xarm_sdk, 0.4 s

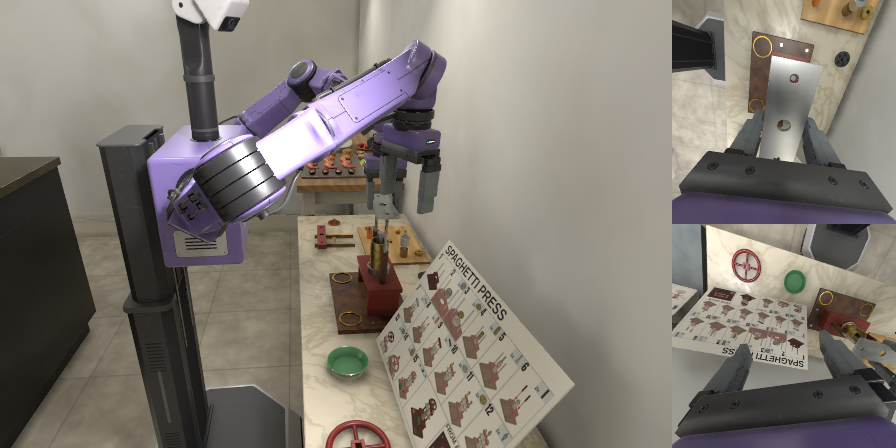R 439 -312 412, 0 0 -100, -41 91 0, 94. L 466 -42 291, 0 0 -100, 100 -2 0, 54. Base. Camera 229 -991 673, 12 90 -41, 99 -12 1
right.set_servo_cartesian([439.0, -311.8, 411.6, -180.0, -0.1, -156.1])
right.set_gripper_position(850)
left.set_servo_cartesian([466.0, -41.9, 290.9, -179.8, 0.0, 88.8])
left.set_gripper_position(487)
base.move(0.0, 0.0, 0.0)

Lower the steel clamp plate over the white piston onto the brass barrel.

right.set_servo_cartesian([438.5, -311.9, 411.7, -179.9, -0.1, -156.1])
left.set_servo_cartesian([465.9, -41.9, 285.0, -179.8, -0.1, 88.8])
left.set_gripper_position(395)
